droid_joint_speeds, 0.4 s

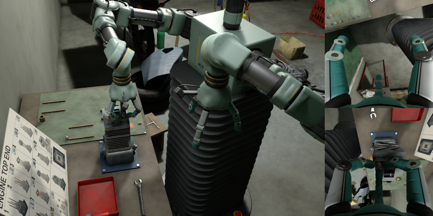R joints 106 15 -101 101 -105 97 -77, 454 -15 235, 0 -1 -100, 65 -76 0, 20, tips 0 -18 133, 15 9 132, -15 9 132. L joints 126 62 -91 122 -109 136 -76, 339 302 386, 0 0 -100, 0 -100 0, 142, tips 0 82 147, 71 -41 147, -71 -41 147. Torso joints 376. Base. Camera 790 778 971, -41 -66 -63, -86 51 3

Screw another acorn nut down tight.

[0.03, -0.01, -0.07, -0.01, 0.08, -0.10, -1.09, 0.86, 0.000, 0.000, 0.000, 0.000, 0.000, 0.000, 0.000, 0.000, 0.000, 0.00, 0.00, 0.00, 0.00, 0.00, 0.00, 0.00, 0.00, 0.000, 0.000, 0.000, 0.000, 0.000, 0.000, 0.000, 0.000, 0.000, 0.000, 0.000, 0.000, 0.000]
